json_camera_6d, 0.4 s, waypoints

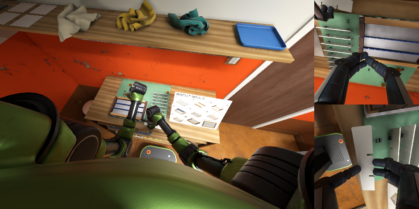R -35 178 904, 5 28 96, 27 -93 26, 23, tips 0 -20 129, 12 20 130, -12 20 130. L -158 -15 862, 10 40 91, -98 -12 16, 0, tips 0 5 144, 12 -5 146, -12 -5 146. Base. Camera 1754, 0 -46 -89
{"right": {"position": [-0.035, 0.178, 0.904], "rotation": [-0.963, -0.241, 0.122, 0.265, -0.929, 0.260], "gripper": 0.023, "thumb": [0.000, -0.020, 0.129], "index": [0.012, 0.020, 0.130], "middle": [-0.012, 0.020, 0.130]}, "left": {"position": [-0.158, -0.015, 0.862], "rotation": [-0.174, 0.909, -0.380, -0.980, -0.121, 0.160], "gripper": 0.000, "thumb": [0.000, 0.005, 0.144], "index": [0.012, -0.005, 0.146], "middle": [-0.012, -0.005, 0.146]}, "base": [0.000, 0.000, 0.000]}

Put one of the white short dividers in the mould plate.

{"right": {"position": [-0.036, 0.174, 0.887], "rotation": [-0.963, -0.241, 0.123, 0.265, -0.928, 0.260], "gripper": 0.008, "thumb": [0.000, -0.015, 0.126], "index": [0.012, 0.017, 0.129], "middle": [-0.012, 0.016, 0.129]}, "left": {"position": [-0.158, -0.015, 0.862], "rotation": [-0.174, 0.909, -0.379, -0.980, -0.121, 0.160], "gripper": 0.000, "thumb": [0.000, 0.005, 0.144], "index": [0.012, -0.005, 0.145], "middle": [-0.012, -0.005, 0.145]}, "base": [0.000, 0.000, 0.000]}
